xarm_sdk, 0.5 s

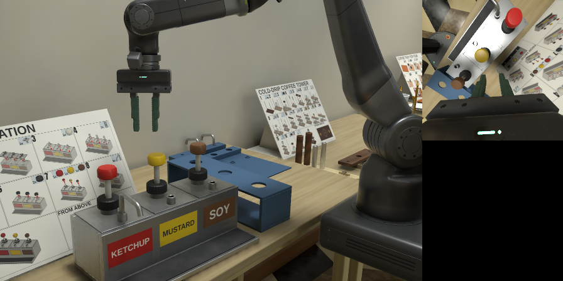R 452 401 263, -5 5 -100, 71 70 0, 29. Base. Camera -300 997 503, 66 -70 -28, -73 -69 1
arm.set_servo_cartesian([451.9, 401.5, 262.6, 180.0, -4.0, 134.4])
arm.set_gripper_position(223)
base.move(0.0, 0.0, 0.0)

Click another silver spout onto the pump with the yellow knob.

arm.set_servo_cartesian([522.1, 299.0, 239.9, 180.1, -2.9, 103.8])
